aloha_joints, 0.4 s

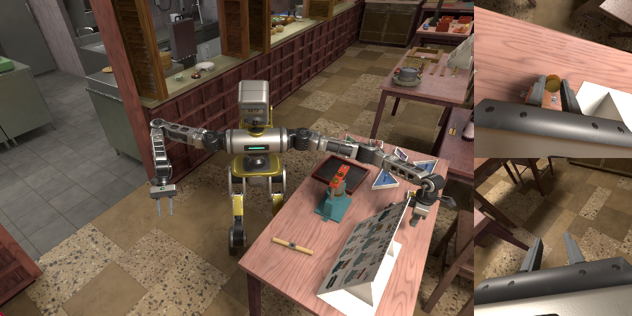R joints 71 113 -77 131 -101 33 17, 393 -402 114, 76 13 -64, 17 -99 0, 38. L joints 79 70 -62 47 -105 99 31, 416 638 73, 1 0 -100, 84 -55 0, 27. Torso joints 297. Base. Camera 1198 -13 1009, -80 -6 -60, -3 100 -6
[1.375, 1.226, -1.084, 0.813, -1.828, 1.737, 0.539, 0.25, 1.237, 1.968, -1.336, 2.290, -1.756, 0.576, 0.297, 0.34, 0.297, 0.000, 0.000, 0.000]

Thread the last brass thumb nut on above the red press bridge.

[1.569, 1.248, -1.042, 0.892, -1.922, 1.972, 0.756, 0.01, 1.237, 1.968, -1.336, 2.290, -1.755, 0.576, 0.297, 0.34, 0.297, 0.000, 0.000, 0.000]
